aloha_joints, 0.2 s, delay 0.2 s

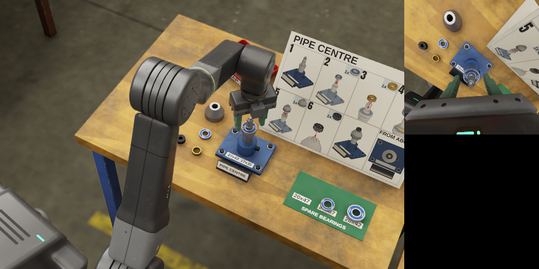R joints 0 34 80 0 66 -42, 573 -63 133, 0 0 -100, 67 -74 0, 56. Torso joints 425. Base. Camera -270 -323 1266, 54 25 -81, 44 -90 1
[-0.004, 0.599, 1.388, 0.001, 1.148, -0.736, 0.51, 0.425, 0.000, 0.000, 0.000]

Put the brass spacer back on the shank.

[-0.039, 0.523, 1.357, 0.001, 1.257, -0.701, 0.46, 0.425, 0.000, 0.000, 0.000]
